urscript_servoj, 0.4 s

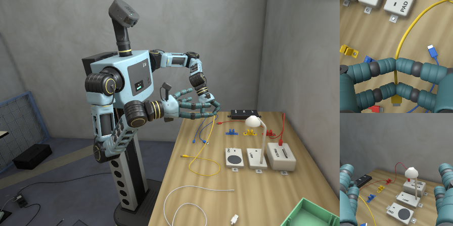R joints -2 14 25 138 -101 69 -117, 461 -207 341, 73 68 -6, 67 -73 -11, 112, tips 19 -66 131, 19 66 131, -19 66 131, -19 -66 131. L joints 74 55 -93 127 49 -60 112, 457 101 122, 45 -29 -84, -80 -55 -24, 0, tips 19 5 110, 19 -6 110, -19 -6 109, -19 6 109. Torso joints 736. Base. Camera 645 -829 617, -39 82 -43, 92 38 -11
servoj([-0.0425, 0.2514, 0.4396, 2.4026, -1.7663, 1.2021, -2.0359]) # right
rq_move(0) # right
set_thumb([0.019, -0.066, 0.131]) # right
set_index([0.019, 0.066, 0.131]) # right
set_middle([-0.019, 0.066, 0.131]) # right
set_ring([-0.019, -0.066, 0.131]) # right
servoj([1.2980, 0.9627, -1.6219, 2.2211, 0.8552, -1.0389, 1.9529]) # left
rq_move(255) # left
set_thumb([0.019, 0.005, 0.110]) # left
set_index([0.019, -0.006, 0.110]) # left
set_middle([-0.019, -0.006, 0.109]) # left
set_ring([-0.019, 0.006, 0.109]) # left
set_torso([0.736])
set_base([0.000, 0.000, 0.0000])

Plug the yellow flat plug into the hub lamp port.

servoj([-0.0413, 0.2519, 0.4380, 2.4012, -1.7688, 1.2014, -2.0350]) # right
servoj([1.1331, 1.2787, -1.6011, 2.2003, 0.8335, -0.3859, 1.9091]) # left
set_thumb([0.019, -0.007, 0.099]) # left
set_index([0.019, 0.012, 0.093]) # left
set_middle([-0.019, 0.011, 0.093]) # left
set_ring([-0.019, -0.011, 0.093]) # left
set_base([0.000, 0.000, 0.0005])
